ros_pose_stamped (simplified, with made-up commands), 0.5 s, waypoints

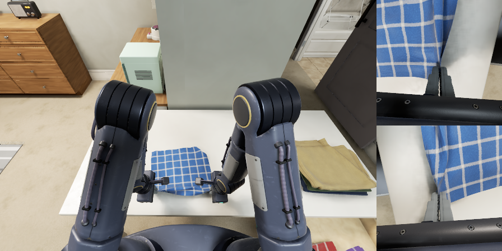R 328 -104 833, 20 14 -97, 98 0 20, 2. L 329 145 834, 19 -15 -97, -98 0 -19, 2. Base. Head 0 49. Camera 51 -1 1577, 66 0 -75, 0 -100 0
right_pose: {position: {x: 0.3280, y: -0.1038, z: 0.8335}, orientation: {x: 0.697, y: 0.706, z: 0.120, w: 0.021}}
right_gripper: {position: 0.0020}
left_pose: {position: {x: 0.3290, y: 0.1452, z: 0.8336}, orientation: {x: -0.696, y: 0.707, z: -0.120, w: 0.017}}
left_gripper: {position: 0.0023}
base: {forward: 0.0000, left: 0.0000, turn_left: 0.000}
head: {pan: 0.001, tilt: 0.849}

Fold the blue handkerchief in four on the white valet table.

right_pose: {position: {x: 0.3246, y: -0.1035, z: 0.8321}, orientation: {x: 0.697, y: 0.707, z: 0.120, w: 0.025}}
right_gripper: {position: 0.0000}
left_pose: {position: {x: 0.3279, y: 0.1461, z: 0.8335}, orientation: {x: -0.696, y: 0.708, z: -0.122, w: 0.022}}
left_gripper: {position: 0.0000}
base: {forward: 0.0000, left: 0.0000, turn_left: -0.001}
head: {pan: -0.007, tilt: 0.849}
